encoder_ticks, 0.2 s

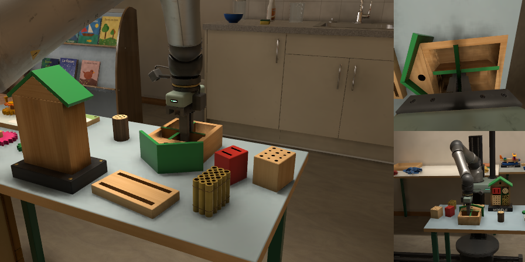R joints 19 58 36 77 -36 57 -65, 666 24 46, 0 0 -100, 100 -1 0, 7. Torso joints 475. Camera -61 -354 376, 84 41 -36, 43 -90 0
2259,2706,2455,2924,1633,2693,1307,7,475

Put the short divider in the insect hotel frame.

2258,2710,2452,2925,1632,2687,1308,0,475
